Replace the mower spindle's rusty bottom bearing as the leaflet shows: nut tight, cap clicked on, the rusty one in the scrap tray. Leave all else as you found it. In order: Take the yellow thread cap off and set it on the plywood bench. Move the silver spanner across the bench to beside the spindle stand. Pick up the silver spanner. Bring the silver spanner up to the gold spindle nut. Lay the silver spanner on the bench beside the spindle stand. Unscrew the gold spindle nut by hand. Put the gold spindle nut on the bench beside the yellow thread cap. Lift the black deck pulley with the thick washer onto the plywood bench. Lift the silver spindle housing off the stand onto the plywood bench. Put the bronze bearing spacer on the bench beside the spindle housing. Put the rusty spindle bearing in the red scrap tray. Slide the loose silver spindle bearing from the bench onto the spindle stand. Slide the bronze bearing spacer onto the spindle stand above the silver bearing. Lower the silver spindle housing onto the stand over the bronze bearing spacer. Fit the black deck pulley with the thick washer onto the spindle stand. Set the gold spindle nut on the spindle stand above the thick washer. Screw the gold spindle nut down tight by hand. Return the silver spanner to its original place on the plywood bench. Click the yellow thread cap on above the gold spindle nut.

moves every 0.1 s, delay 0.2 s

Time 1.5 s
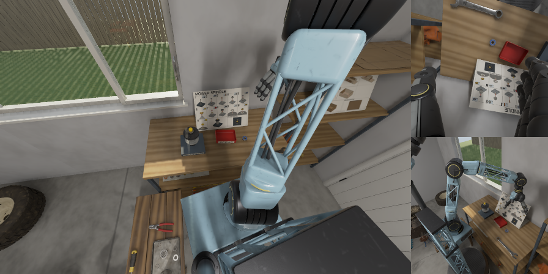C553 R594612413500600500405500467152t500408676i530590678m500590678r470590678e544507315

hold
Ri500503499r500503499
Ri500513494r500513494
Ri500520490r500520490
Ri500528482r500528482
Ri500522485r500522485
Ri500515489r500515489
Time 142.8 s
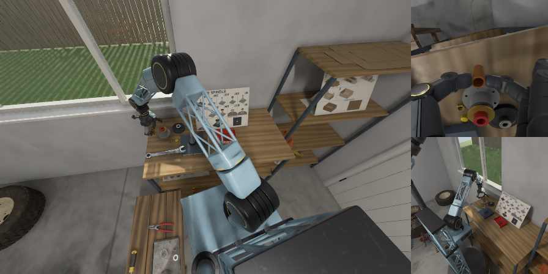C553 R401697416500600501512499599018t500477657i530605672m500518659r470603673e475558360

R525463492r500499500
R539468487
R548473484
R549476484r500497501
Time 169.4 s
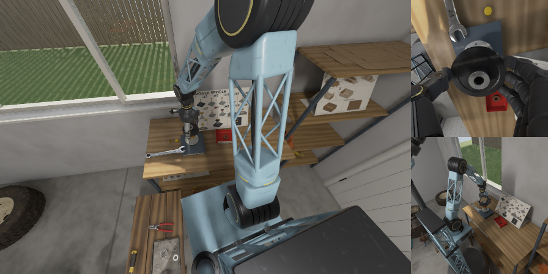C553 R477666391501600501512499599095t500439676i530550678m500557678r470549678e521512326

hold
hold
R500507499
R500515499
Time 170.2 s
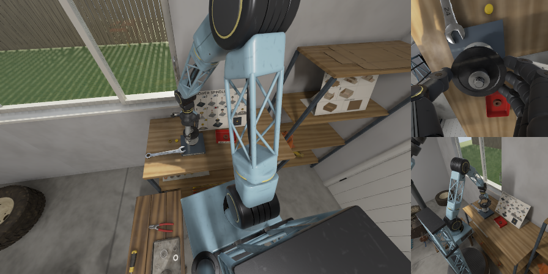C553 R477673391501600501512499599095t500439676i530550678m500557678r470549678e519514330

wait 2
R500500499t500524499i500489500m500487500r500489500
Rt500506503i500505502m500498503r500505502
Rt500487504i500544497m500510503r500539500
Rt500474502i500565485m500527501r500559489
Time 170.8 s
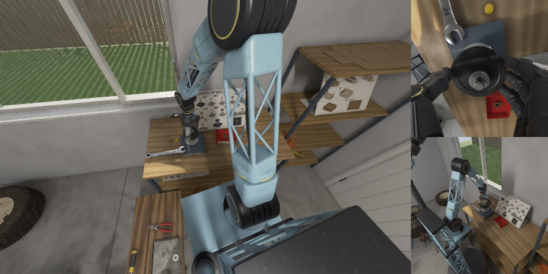C553 R477674391501600501512499599095t500439676i530550678m500557678r470550678e519515331

R500501500t500470498i500555484m500530498r500556484
Rt500480497i500532484m500522497r500533484
Ri500517487r500516489
Rt500495498r500513490
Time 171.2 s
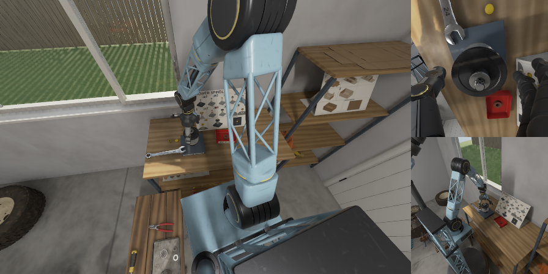C553 R476674391501600501512499599147t500415678i530612667m500586680r470609669e519515331

Rt500496498r500509493
R499501500500499500500t500501499m500497500r500506495
R497502501t500505500m500493500
R494503501500499500500t500509500m500490500
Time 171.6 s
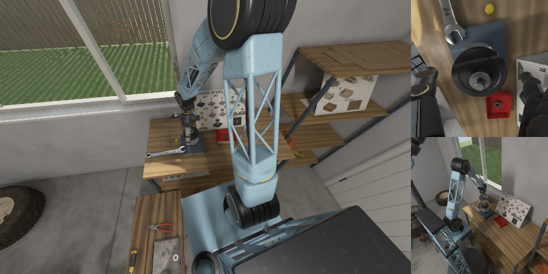C553 R476674391501600501512499599152t500409676i530624657m500590678r470623658e519515332

R492504501500499500500t500510499m500490499
R491505502500498500500t500510499m500490499
R490506503t500508499m500490499
R488508503500498500500t500507500m500490500
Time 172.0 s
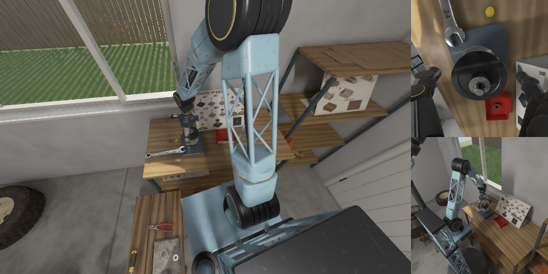C553 R474675391501600501511499599139t500417676i530624657m500579679r470625657e517516333

R486509502500498500500t500507500m500489500
R485509503500497501500t500507500m500489500
R484509503500497501500t500507500m500489500
R484509503t500508500m500489500
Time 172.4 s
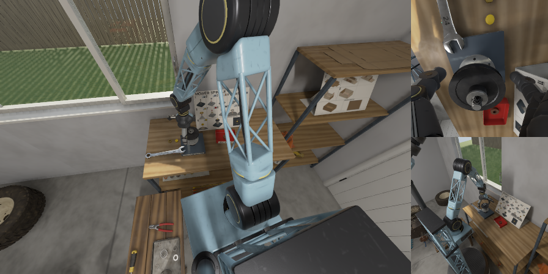C553 R469679393501600501508499600114t500427676i530624657m500565678r470625657e513519337

R484510503500498500500t500508500m500488500
R484510504500497500500t500509500m500488498
R484509504500497500500t500509500m500488493
R484509503500497501500t500509500m500489488e493509511
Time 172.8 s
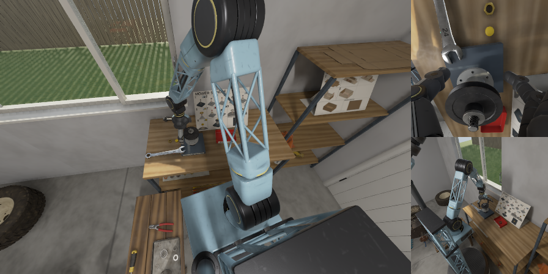C553 R462683394501600500504500600093t500435676i530624657m500552678r470625657e509523342

R483509503500497501500t500509500m500489485e493509511
R485510503500497500500t500509500m500490489e491510510
R484510503t500509497m500491494
R483510503501498500500t500510492m500497498
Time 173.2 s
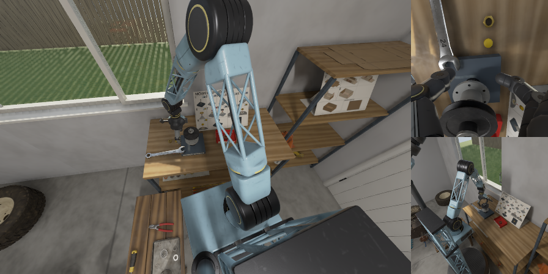C553 R455687396501600500500500600067t500445676i530624657m500536664r470625657e505527346

R484510503500497501500t500511487m500497499
R484509503500497501500t500511484
R485510503500497501500t500511488
R483509503t500508495
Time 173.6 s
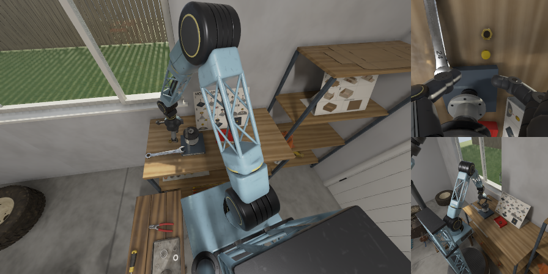C553 R449691397501600500496500600048t500459667i530624657m500530660r470625657e501531350

R484510503500498500500t500501504i500498502m500492497r500497503
R485509503500497500500t500494505i500500501m500499500r500500501
R486509503500497500500t500498499
R487508503500498500500t500502497r500501499
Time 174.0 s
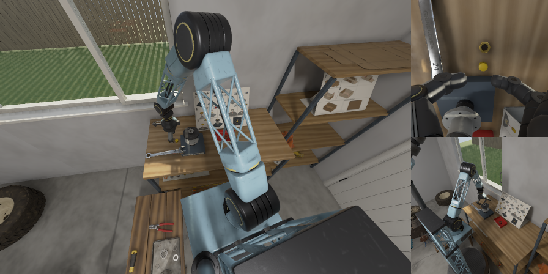C553 R443695398500600500493500600038t500467659i530624657m500528659r470624657e497535352

R488507503501498500500
R490506502
R492505501500499501500t500503499
R493503502500499501500r500503497
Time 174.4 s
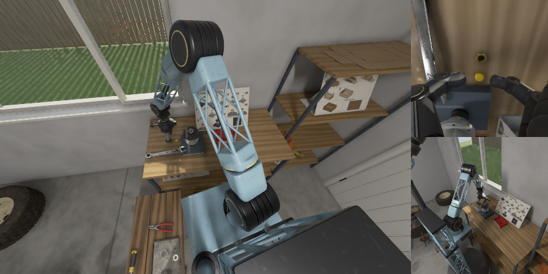C553 R437698399501600500489500599038t500466659i530624657m500528660r470623659e492539354

R495503501
R496502500500499500500
Rt500501500
hold
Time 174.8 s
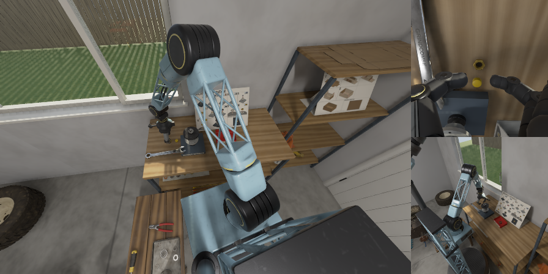C553 R434700400500600500488500599036t500468658i530624657m500528660r470622659e491540355

hold
hold
R500509500
R500518499
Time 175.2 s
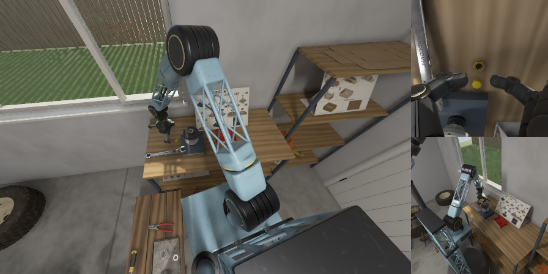C553 R434700400500600500487500599036t500469658i530624657m500528660r470622659e491541355

R500523499500499500500
R500521500
R501517500
R500512500
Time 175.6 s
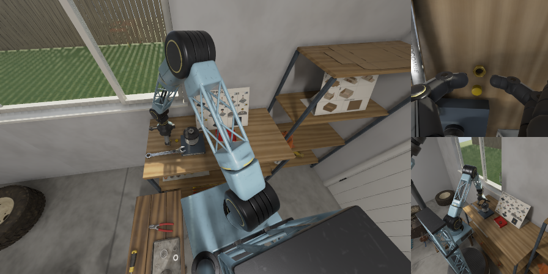C553 R434708400500600500486500599036t500469658i530624657m500528660r470622659e488546358

hold
hold
hold
R500500500
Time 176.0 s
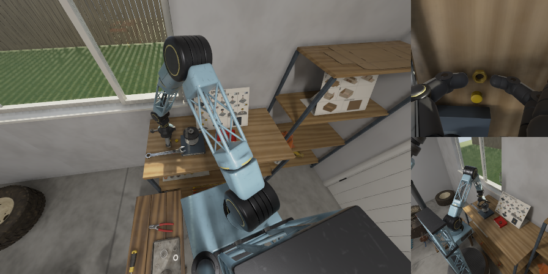C553 R434711400500600500486500599036t500469658i530624657m500528660r470622659e486547359

Rt500502500m500499500r500503498
Rt500505500m500495500
hold
Rt500504500m500495501
Rt500503500m500495500
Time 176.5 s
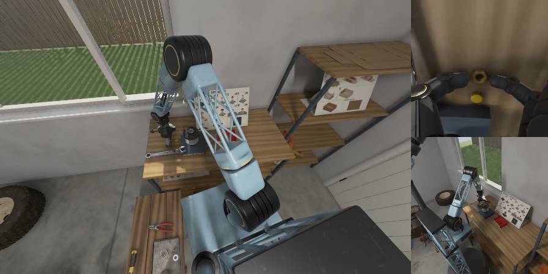C553 R434711400500600500486500599029t500472658i530624657m500525660r470624657e486547359

Rt500503500m500495500
Rt500503500m500495500
Rt500504499m500495500
Rt500504499m500495500
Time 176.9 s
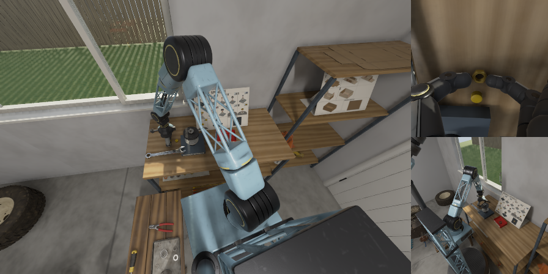C553 R434711400500600500486500599021t500475658i530624657m500519660r470625657e486547359

Rt500504500m500495500
Rt500500499m500499499
Rt500502498i500499501m500495497r500498502
Rt500504497i500495504m500492495r500493506
Rt500506497i500492507m500490495
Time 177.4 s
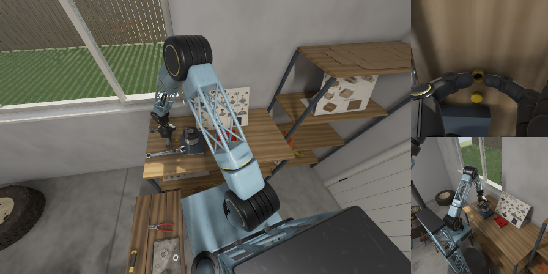C553 R434711400500600500486500599016t500477658i530624657m500517661r470625657e486547359

Ri500492506r500492506
Rt500507497i500492506m500489495r500492506
R500499500i500492506r500492506
R500498500i500492505r500492505
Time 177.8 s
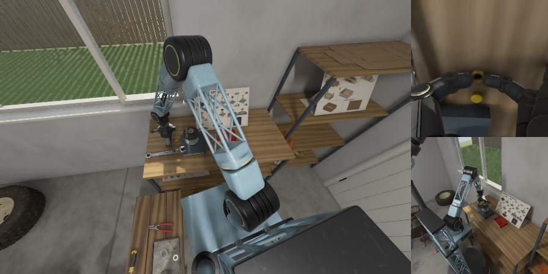C553 R434711400500600500486500599016t500477658i530615665m500516660r470615664e486547359

R501497500i500492505r500492505
Ri500493505r500492505
R500498500i500492505r500492505
R500498500i500495503r500492505
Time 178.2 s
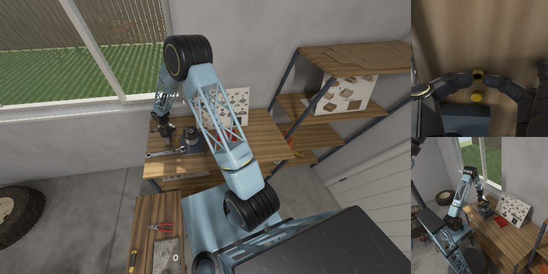C553 R434710400500600500486500599016t500477658i530606671m500516661r470606671e487547359

R500497500i500500499
R500496500i500500499
R500494500i500498501r500498501
R500492500i500494503
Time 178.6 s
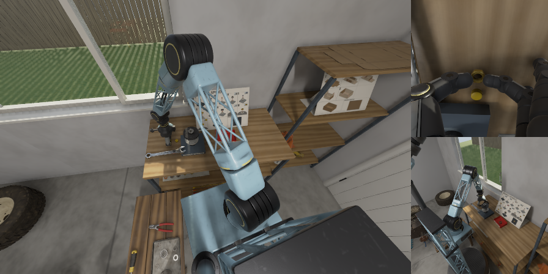C553 R434709400500600500486500599016t500477658i530603673m500516661r470599675e487546359

R500491500
R500490500
R500489500i500497501e507494499
R500483500
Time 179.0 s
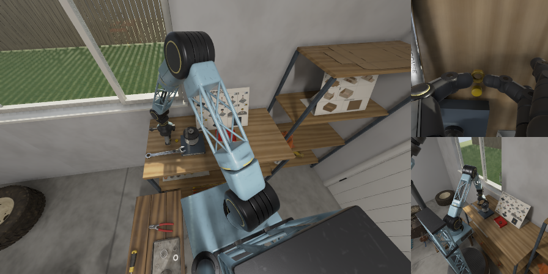C553 R434706400500600500486500599016t500477658i530598675m500516661r470598676e488545358

R501477500
R501470500
R503466499
R510461498
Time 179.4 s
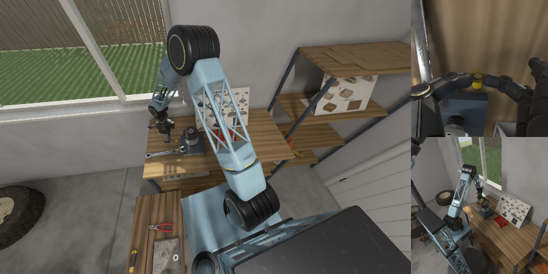C553 R434699400500600500486500599016t500477658i530595676m500516661r470598676e491541356

R518458496
R530460494
R539466492
R544471492
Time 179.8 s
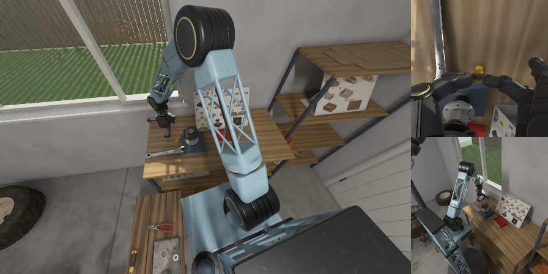C553 R441681398500600501486499599016t500477658i530595676m500516661r470598676e502528346

R545472492
R545473491
R545473491
R544473491
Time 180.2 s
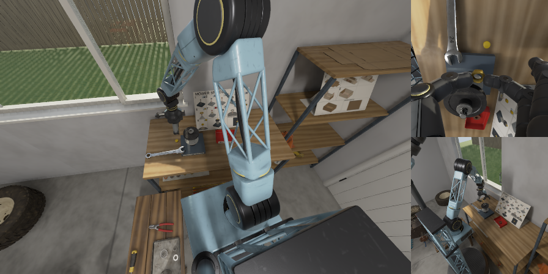C553 R459669394499600501486499599016t500477658i530595676m500516661r470598676e515517335

R541476492499500499500
R529489494
R516503497
R506508500
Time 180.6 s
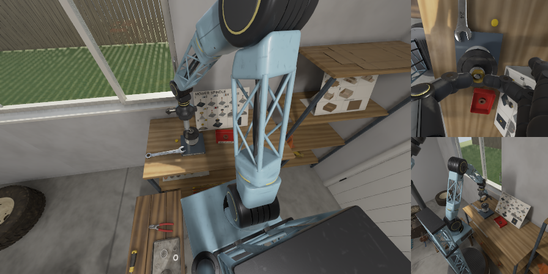C553 R474660391499600501486499599016t500477658i530595676m500516661r470598676e523511325

hold
hold
hold
R500503502
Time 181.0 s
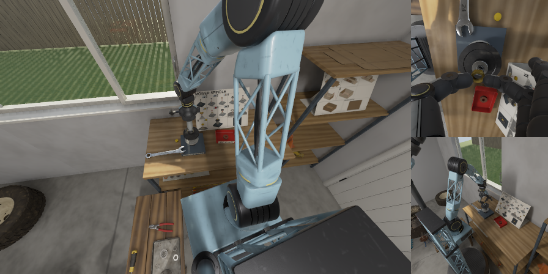C553 R477662391500600500486500599016t500477658i530595676m500516661r470598676e525511325

R501507504499500500500
R501509503
R500510501499500500500
R500509500
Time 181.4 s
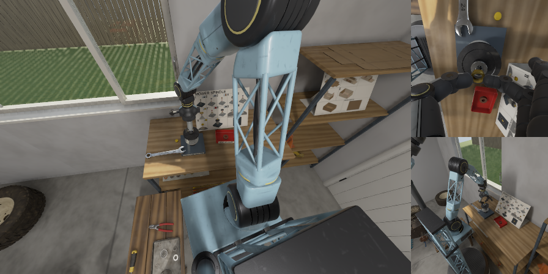C553 R477664392500600499486501599016t500477658i530595676m500516661r470598676e524512326

R500509500
R500506500
hold
hold
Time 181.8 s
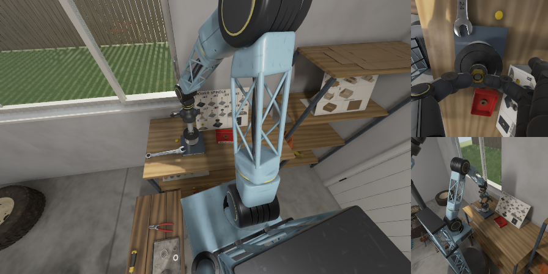C553 R477668392500600498486502599016t500477658i530595676m500516661r470598676e523514330

R500500500500504500500
R500500500500508500500
R500500500500510500500e501500500
R500500500500511500500
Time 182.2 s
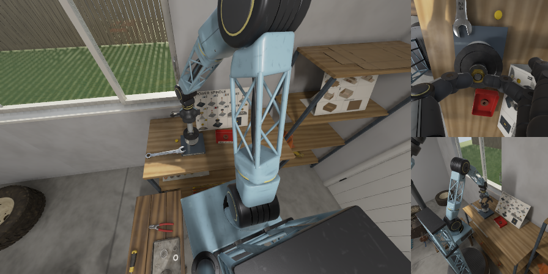C553 R477667392500600498490502599016t500477658i530595676m500516661r470598676e523513330

R500500500500511500500
R500500500500510500500
R500500500501510500500
R500500500501510500500
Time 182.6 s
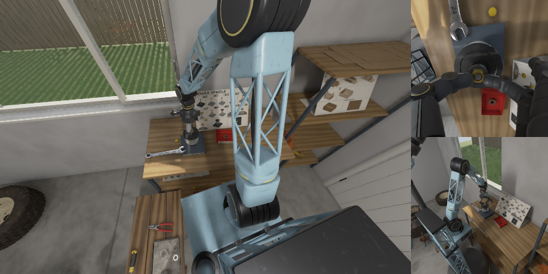C553 R477667392500600498505502600016t500477658i530595676m500516661r470598676e523513329

R500500500500510500500
R500500500500510500500
R500500500500511500500
R500500500500511500500
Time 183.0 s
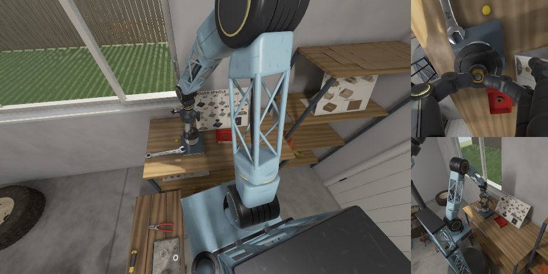C553 R477667392500600499519501598016t500477658i530595676m500516661r470598676e522513328

R500500500500510500500
R500500500500510500500
R500500500500510500500
R500500500500510500500
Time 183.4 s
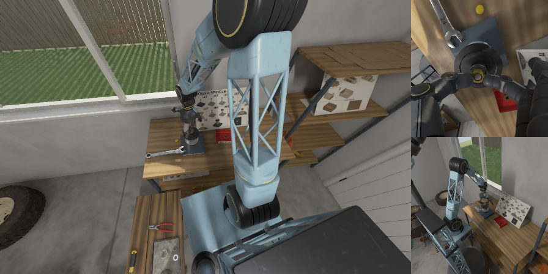C553 R477667392500600499534501594016t500477658i530595676m500516661r470598676e521513328

R500500500500510500500
R500500500500510500500
R500500500500511500500
R500500500500511500500
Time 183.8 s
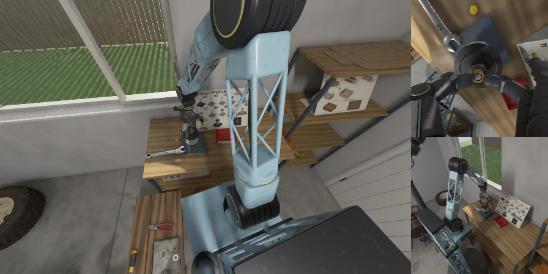C553 R477667392499600499547501588016t500477658i530595676m500516661r470598676e520513327

R500500500500510500500
R500500500500510500500
R500500500500510500500
R500500500500510500500
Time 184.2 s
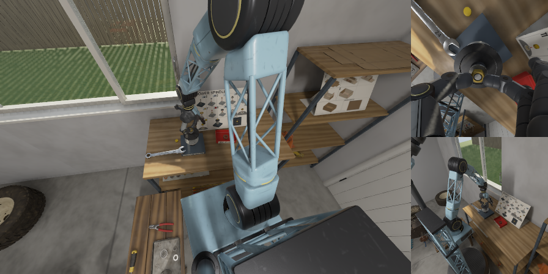C553 R477667392499600499560501580016t500477658i530595676m500516661r470598676e519513326

R500500500500510500500
R500500500500511500500
R500500500500511500500
R500500500500510500500
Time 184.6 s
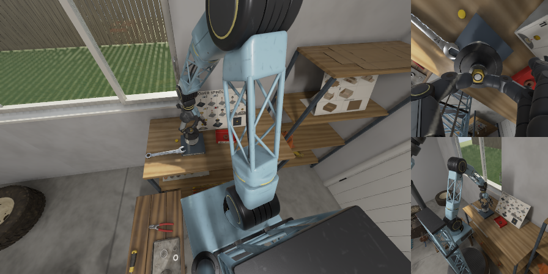C553 R477667392499600499571501570016t500477658i530595676m500516661r470598676e518512326

hold
hold
hold
Rt500503498m500494497
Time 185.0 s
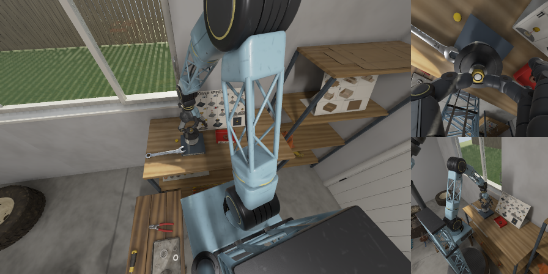C553 R477667392499600499579501562016t500476658i530595676m500516661r470598676e517512325

Rt500500499m500499500
Rt500499500m500501500
Rt500499500
Rt500498500m500502500
R500500500500499500500t500497500i500512494m500506500r500511494
R500497501500496500500t500494500i500517491m500509500r500516491
R500494502500491500500t500491500i500517490m500511499r500515490
R500495502500487500500t500490500i500516489m500511500r500511492
R500497502500484500500t500489504i500513490m500511501r500510492
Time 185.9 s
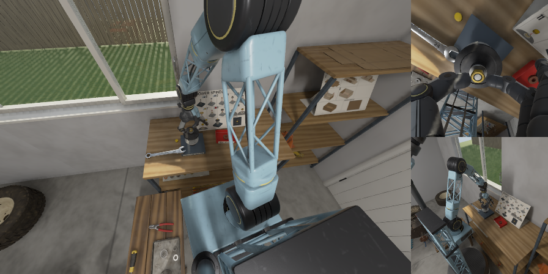C553 R477666392499600499574501567030t500471658i530610668m500524661r470611668e517512325

R499499502500481500500t500488510i500510492m500512507r500510492
R499498502500480500500t500488514i500506495m500511511r500508494
R500498503500481499500t500488514m500512515
R499498503500481499500t500490509m500509511
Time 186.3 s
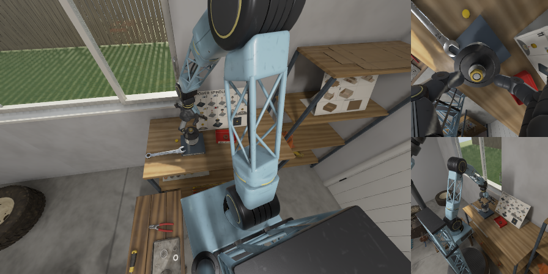C553 R477665393499600499558501582054t500460664i530622659m500537665r470621660e519512325

R499499503500480500500t500495505
R499499503500480500500m500502502r500502498
R500499503500481500500t500501500r500502498
R499499503500481500500e507501504
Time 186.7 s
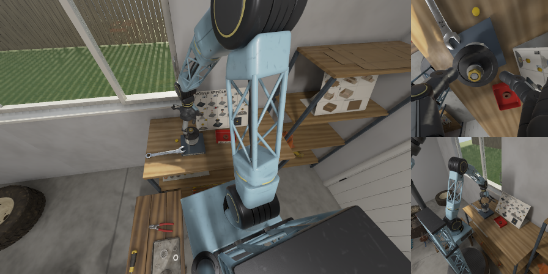C553 R477665394500600499532501595077t500448676i530625657m500548678r470623659e520513327

R500499503501481500500
R500498503501481500500r500503497
R499498502500482500500
R499499502500484500500
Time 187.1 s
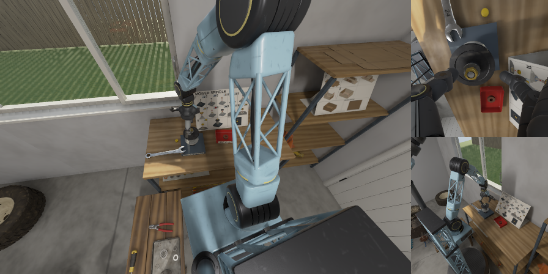C553 R476664396500600500501500600076t500449676i530625657m500549678r470623659e523513328

R500500502500490500500
hold
hold
hold
